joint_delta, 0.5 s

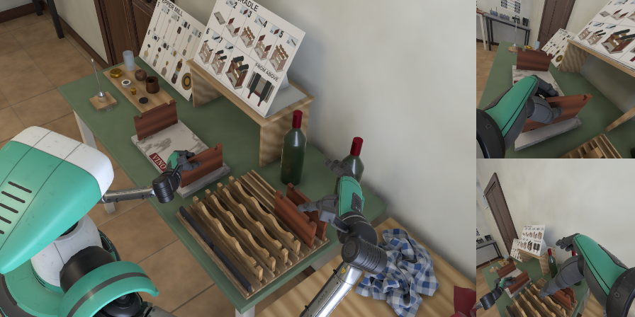R joints 67 56 -9 82 -65 79 -166, 510 -294 1315, -1 85 -53, 88 26 40, 96, tips 15 -12 123, 21 106 124, 4 106 125, -13 107 122, -28 104 102. L joints 19 31 -35 121 -36 -95 134, 528 240 948, 85 2 -53, -6 -99 -13, 7, tips 15 -35 124, 21 -58 125, 4 -56 126, -13 -54 122, -28 -55 110. Torso joints 262. Base. Camera -35 -736 2087, 42 56 -71, 79 -61 0

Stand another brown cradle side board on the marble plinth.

Rt500500500 L507506494501507494503505t500503500i500497500m500497500r500498500l500497500
